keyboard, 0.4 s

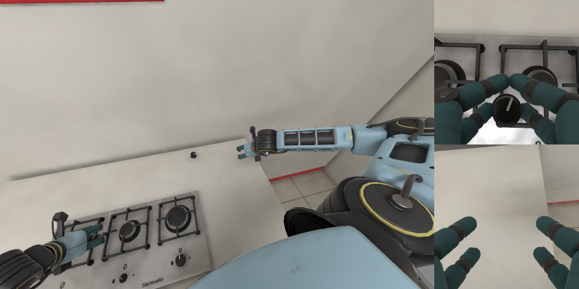R 147 535 436, -8 87 49, 99 0 16, 58, tips 19 -37 131, 19 37 131, -19 37 131, -19 -37 131. L -403 543 102, -13 87 48, 96 0 26, 0, tips 19 10 127, 19 -5 126, -19 -20 131, -19 20 131. Base. Camera 670, 0 74 68, 100 0 0

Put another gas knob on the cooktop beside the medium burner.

L> a60 f20 s89 q12
